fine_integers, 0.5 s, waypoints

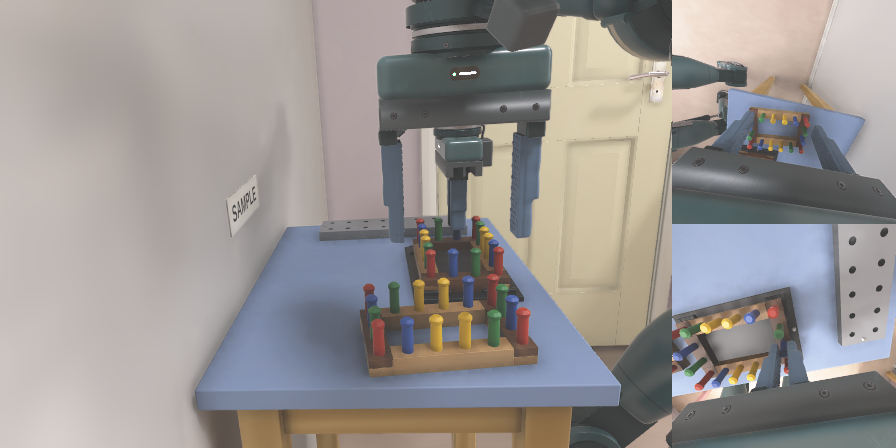R 347 -159 794, 0 0 -100, 1 -100 0, 11. L 398 168 891, 0 0 -100, 100 0 0, 80. Base. Camera 456 524 1001, 9 -95 -29, -99 -7 -7
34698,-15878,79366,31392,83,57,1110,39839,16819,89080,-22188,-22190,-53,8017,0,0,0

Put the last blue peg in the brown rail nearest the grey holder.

34648,-16038,78504,31380,88,-34,10,39895,16804,89069,-22169,-22175,-30,8018,1,-1,0
